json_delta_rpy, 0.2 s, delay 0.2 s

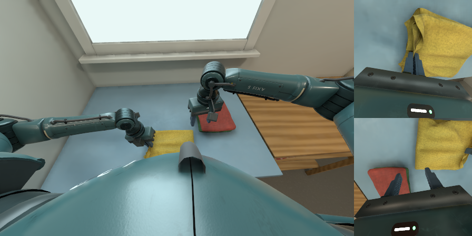R 403 -66 170, -1 0 -100, -33 94 1, 61. L 341 159 37, 2 -23 -97, 6 -97 23, 3. Base. Head 5 52. Camera 104 7 564, 61 5 -79, 9 -100 0

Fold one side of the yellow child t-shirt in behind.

{"left": {"position": {"x": -0.3, "y": 3.0, "z": -0.9}, "rotation": {"roll": -3.7, "pitch": -0.5, "yaw": 0.0}, "grip": 0.00}}
